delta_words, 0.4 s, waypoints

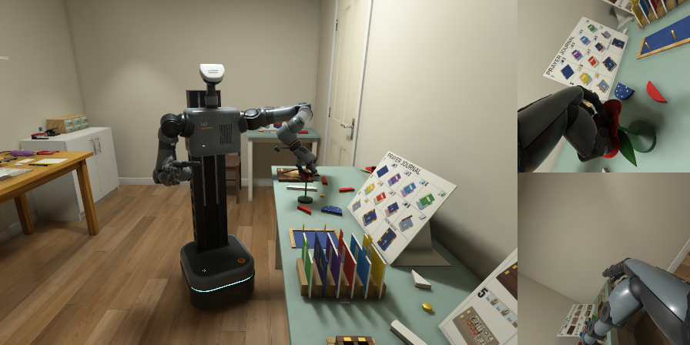R -268 309 1006, 85 -17 -49, -49 5 -87, 96, tips 17 -13 122, 29 106 123, 6 107 125, -18 107 121. L 232 412 1241, 17 98 12, -77 6 63, 7, tips 16 -29 107, 25 -60 108, 6 -45 63, -14 -43 56. Base. Camera 538, 0 31 95, 100 -1 0

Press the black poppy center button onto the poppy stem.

R right 1 near 1 tipaway 0 L right 1 down 2 tipaway 0 open 1t499500500i500499500m500500500r500500500 B500500500
